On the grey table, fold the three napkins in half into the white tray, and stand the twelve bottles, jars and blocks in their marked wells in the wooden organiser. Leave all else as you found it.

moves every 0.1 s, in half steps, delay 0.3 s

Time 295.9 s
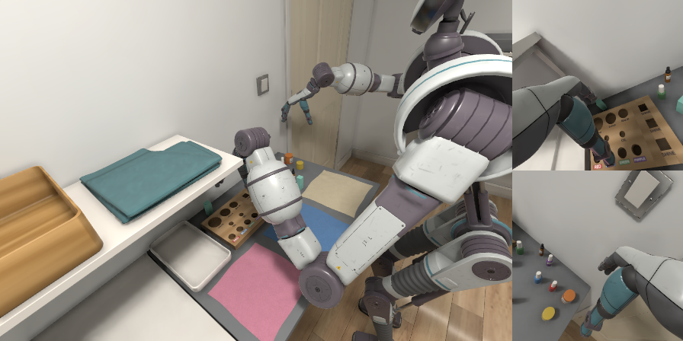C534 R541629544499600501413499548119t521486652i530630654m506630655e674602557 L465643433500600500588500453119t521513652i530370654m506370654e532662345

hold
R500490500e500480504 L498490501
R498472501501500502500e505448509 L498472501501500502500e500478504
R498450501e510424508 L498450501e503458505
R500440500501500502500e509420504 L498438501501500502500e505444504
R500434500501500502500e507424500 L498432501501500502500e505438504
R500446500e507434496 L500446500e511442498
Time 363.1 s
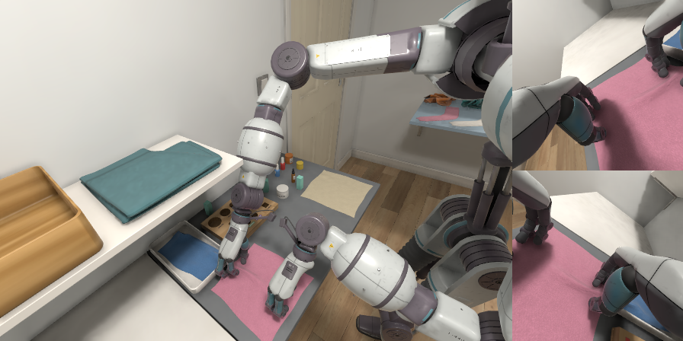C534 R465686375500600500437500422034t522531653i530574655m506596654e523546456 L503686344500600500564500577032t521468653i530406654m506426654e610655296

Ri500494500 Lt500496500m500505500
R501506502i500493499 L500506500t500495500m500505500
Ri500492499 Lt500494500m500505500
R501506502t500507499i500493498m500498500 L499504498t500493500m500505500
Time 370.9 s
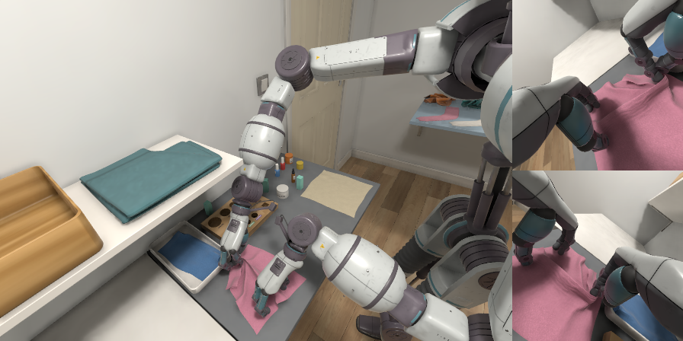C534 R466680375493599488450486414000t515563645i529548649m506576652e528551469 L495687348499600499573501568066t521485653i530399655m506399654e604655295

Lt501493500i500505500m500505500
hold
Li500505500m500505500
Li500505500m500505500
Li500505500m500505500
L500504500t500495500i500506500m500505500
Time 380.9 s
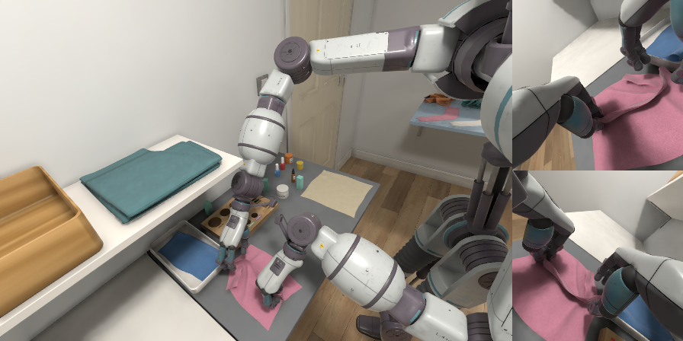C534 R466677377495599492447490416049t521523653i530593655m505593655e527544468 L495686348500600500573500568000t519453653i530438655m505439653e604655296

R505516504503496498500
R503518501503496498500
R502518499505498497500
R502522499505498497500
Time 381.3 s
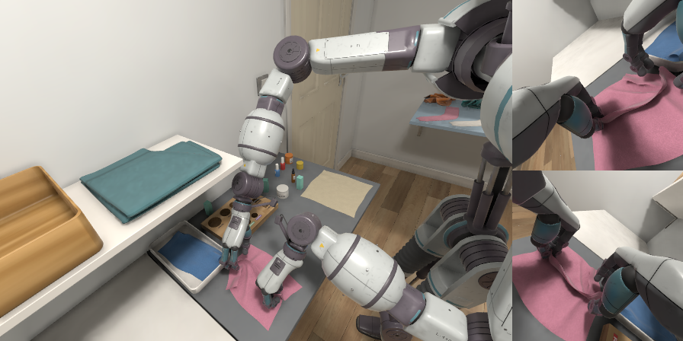C534 R468679378496600494451492413045t521525653i530591655m505591655e526544466 L495686348500600500573500568000t519453653i530438655m505439653e604655296

R502522499503498498500
R503520501
R501512502502500499500
R498506501
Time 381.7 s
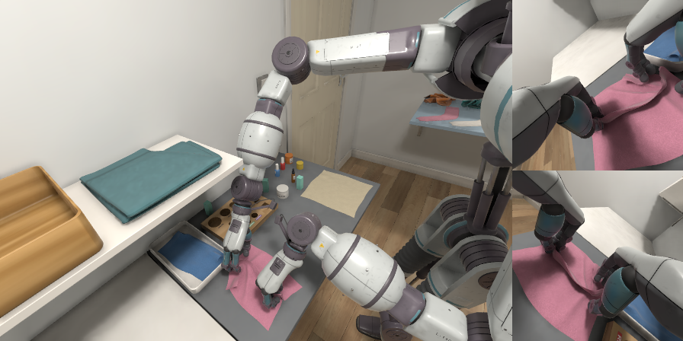C534 R469683378498600496452496412045t521525653i530590655m505591655e525544461 L495686348500600500573500568000t519453653i530438655m505439653e604655296

hold
hold
hold
hold
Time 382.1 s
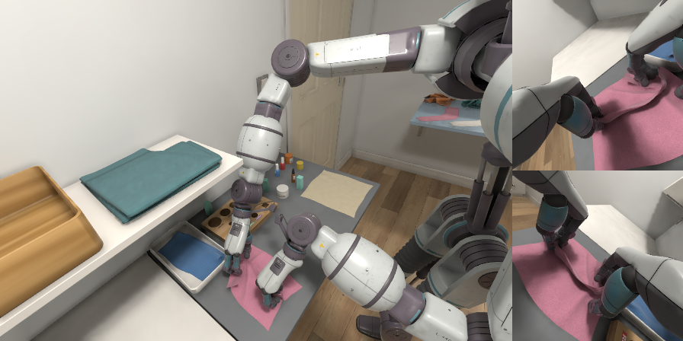C534 R469686379499600497452497412045t521526653i530590655m505591655e524545459 L495686348500600500573500568000t519453653i530438655m505439653e604655296

R500498500
R500496500t500502500i500497500m500497500
Rt500505500i500494500m500494500
Rt500505500i500494500m500494500
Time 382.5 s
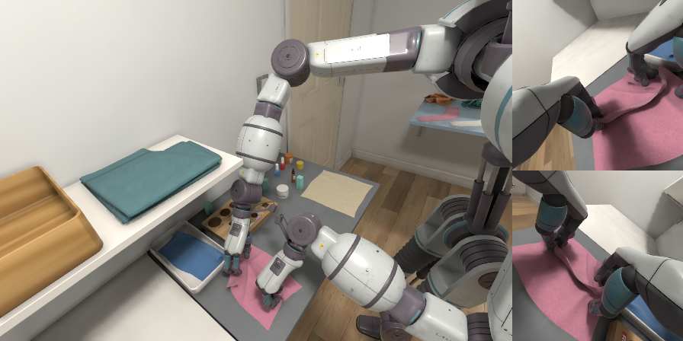C534 R469686378499600498452497412045t521526653i530590655m505591655e524545459 L495686348500600500573500568000t519453653i530438655m505439653e604655296

Rt500505500i500493500m500494500
Rt500505500i500494500m500494500
Rt500505500i500493500m500494500
Rt500505500i500493500m500494500
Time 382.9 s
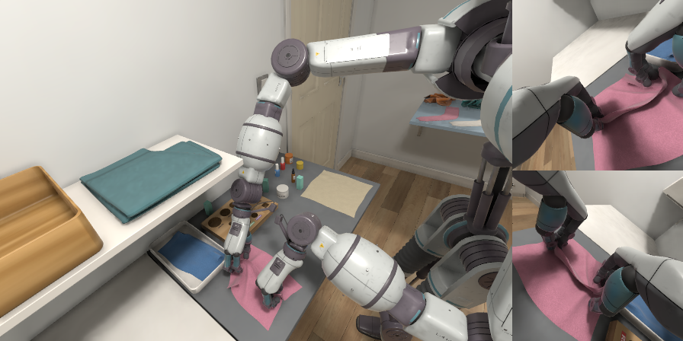C534 R469685378499600497452497412033t521531654i530583655m505584655e524544460 L495686348500600500573500568000t519453653i530438655m505439653e604655296

Rt500505500i500493500m500494500
Rt500505500i500493500m500494500
Rt500506499i500493499m500494499
Rt500506499i500493499m500494499
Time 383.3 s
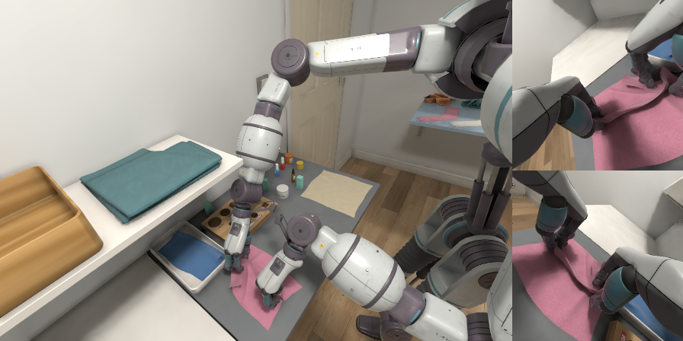C534 R469685378499600497452497412019t521537654i530575655m506576655e524544460 L495686348500600500573500568000t519453653i530438655m505439653e604655296

Rt500505500i500494500m500494500
Ri500495500m500495500
Rt500504500i500494499m500495500
Rt500505500i500495499m500495500
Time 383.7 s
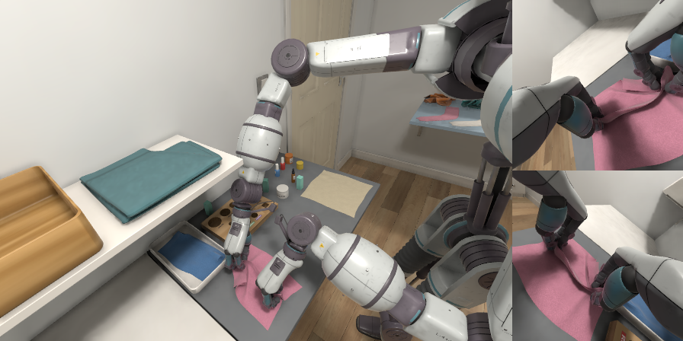C534 R469685378499600497452497412004t522543653i530567655m505569654e524544460 L495686348500600500573500568000t519453653i530438655m505439653e604655296

Rt500505500m500495500
Rt500506500
Rt500509498i499494498m501497499
Rt502524491i499483493m501492496
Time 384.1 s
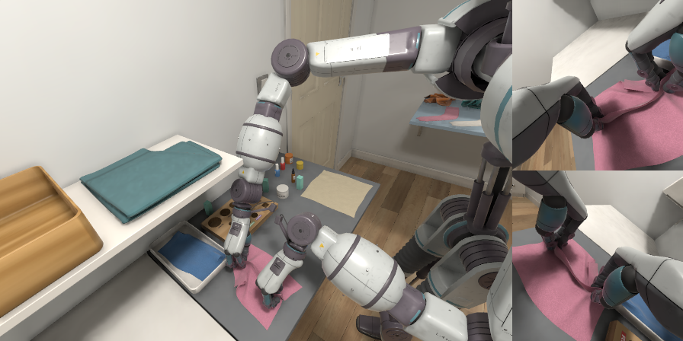C534 R469685378499600497452497412000t522545654i530564655m505563655e524544460 L495686348500600500573500568000t519453653i530438655m505439653e604655296

Rt504537483i498474488m501487493
Rt505541480i497471486m501486492
R500500500
hold
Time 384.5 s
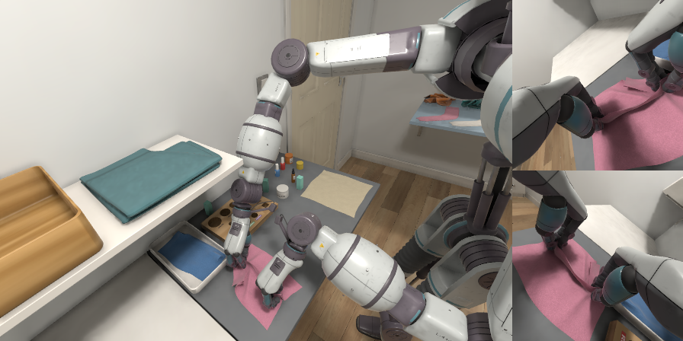C534 R469685378499600497452497412000t521548654i532563655m505561654e524544460 L495686348500600500573500568000t519453653i530438655m505439653e604655296

hold
hold
hold
R500494500498500501500 L501494502497502502500
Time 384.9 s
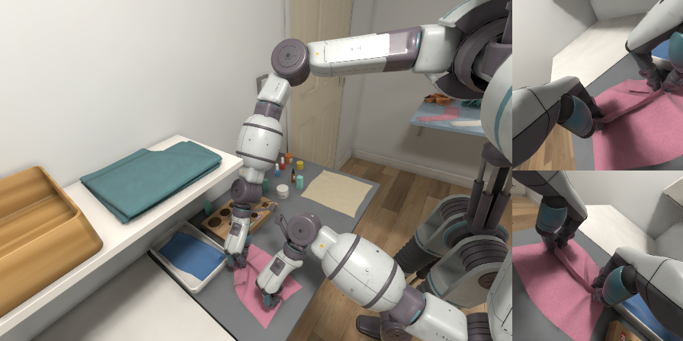C534 R469685378499600497452497412000t521548654i531562655m510561655e524544460 L495686348500600500573500568000t519453653i530438655m505439653e604655296

R500488500495502503500 L501484502496504505500
R501480502491504505500 L504476502494504509500
R502478503490504506500 L505472504492506510500
R499472503490504506500 L505470504490508511500
R498472501488506507500 L504468502490508514500
R499472498486506508500 L506470501490508514500
